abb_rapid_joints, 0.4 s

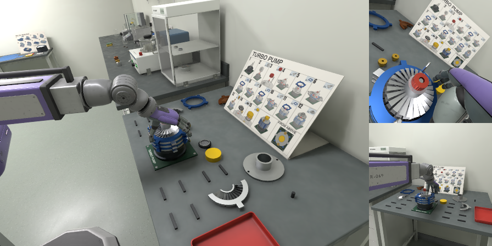R joints 26 87 47 10 -54 -14, 630 -234 107, -3 5 -100, 97 -25 -4, 93, tips 15 -15 119, 22 112 115, 4 113 118, -12 112 116, -29 107 95. Torso joints 689. Base. Camera 401 -760 516, 41 73 -54, 83 -54 -11
MoveAbsJ [25.9,87.0,47.4,10.2,-53.5,-14.0], vmax, fine, tool0;
g_MoveTo 93.1;
Set_thumb [14.7,-15.4,118.9];
Set_index [21.6,111.5,114.5];
Set_middle [4.1,113.1,118.4];
Set_ring [-12.5,111.6,116.0];
Set_little [-28.9,106.7,95.0];
Set_torso [688.7];
Set_base [0.0,0.0,0.0];

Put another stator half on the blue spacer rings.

MoveAbsJ [25.9,92.5,47.5,9.6,-58.9,-12.9], vmax, fine, tool0;
Set_thumb [14.6,-16.5,118.8];
Set_index [21.6,111.2,114.8];
Set_middle [4.4,111.8,119.0];
Set_ring [-12.4,112.3,115.5];
Set_little [-28.9,107.9,93.6];
Set_base [0.1,-0.1,0.0];
